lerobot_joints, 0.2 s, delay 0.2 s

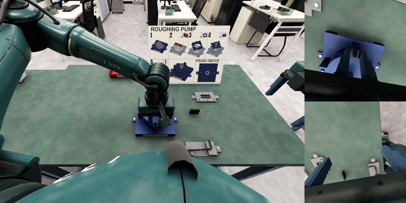R joints 129 68 -125 111 -76 87 -61, 407 -338 195, 0 0 -100, -99 -17 0, 110. L joints 104 21 -114 115 -85 68 -79, 354 44 80, -1 0 -100, -19 98 1, 22. Torso joints 422. Base. Head 10 49. Camera 106 13 487, 65 11 -75, 17 -99 0
{"right_j1.pos": 129.3, "right_j2.pos": 67.8, "right_j3.pos": -124.6, "right_j4.pos": 111.1, "right_j5.pos": -76.3, "right_j6.pos": 87.2, "right_j7.pos": -61.0, "right_grip.pos": 100, "left_j1.pos": 104.1, "left_j2.pos": 20.7, "left_j3.pos": -113.9, "left_j4.pos": 114.9, "left_j5.pos": -84.5, "left_j6.pos": 67.9, "left_j7.pos": -79.1, "left_grip.pos": 20, "t1.pos": 421.7, "forward.pos": 0.0, "left.pos": 0.0, "turn_left.pos": 0.0, "pan.pos": 9.7, "tilt.pos": 48.8}

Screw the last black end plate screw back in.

{"right_j1.pos": 129.3, "right_j2.pos": 67.8, "right_j3.pos": -124.6, "right_j4.pos": 111.1, "right_j5.pos": -76.3, "right_j6.pos": 87.1, "right_j7.pos": -61.0, "right_grip.pos": 100, "left_j1.pos": 105.5, "left_j2.pos": 20.0, "left_j3.pos": -115.5, "left_j4.pos": 114.7, "left_j5.pos": -83.4, "left_j6.pos": 66.2, "left_j7.pos": -24.3, "left_grip.pos": 20, "t1.pos": 422.1, "forward.pos": -0.2, "left.pos": -0.1, "turn_left.pos": 0.0, "pan.pos": 9.8, "tilt.pos": 48.7}
